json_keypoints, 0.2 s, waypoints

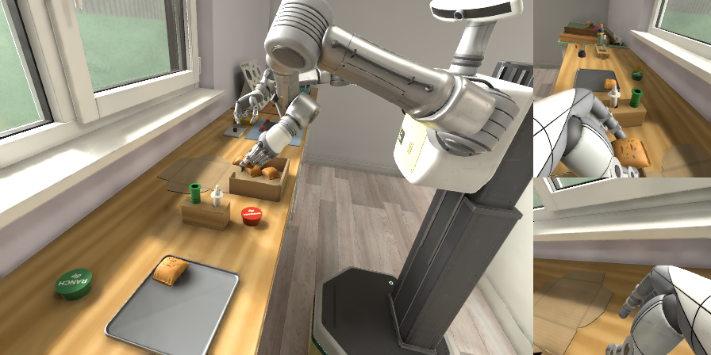R 684 -227 127, -20 68 -71, 98 10 -18, 23, tips 14 24 134, 16 78 136, 7 47 80, -11 44 71. L 587 115 121, 68 0 -73, 3 -100 3, 22, tips 14 -23 134, 17 -76 135, 7 -47 73, -11 -45 65. Base. Camera 400 825 468, 15 -86 -48, -98 -21 7
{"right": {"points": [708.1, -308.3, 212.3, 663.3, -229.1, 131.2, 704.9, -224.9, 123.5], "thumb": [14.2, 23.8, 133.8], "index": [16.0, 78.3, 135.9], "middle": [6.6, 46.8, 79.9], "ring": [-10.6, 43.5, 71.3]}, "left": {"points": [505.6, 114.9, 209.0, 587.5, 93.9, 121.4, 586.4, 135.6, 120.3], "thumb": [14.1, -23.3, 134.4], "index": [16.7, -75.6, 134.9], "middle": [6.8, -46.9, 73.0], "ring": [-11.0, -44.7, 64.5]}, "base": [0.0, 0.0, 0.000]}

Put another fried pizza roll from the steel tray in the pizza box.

{"right": {"points": [707.2, -307.3, 213.2, 663.2, -229.0, 130.9, 704.9, -224.9, 123.4], "thumb": [14.6, 23.9, 133.8], "index": [15.9, 77.8, 135.8], "middle": [6.5, 47.0, 79.5], "ring": [-10.6, 43.8, 71.7]}, "left": {"points": [510.6, 65.0, 189.7, 592.8, 52.0, 102.1, 591.7, 79.0, 101.3], "thumb": [13.0, -27.4, 133.4], "index": [16.7, -72.1, 134.4]}, "base": [-0.1, 0.4, 0.000]}
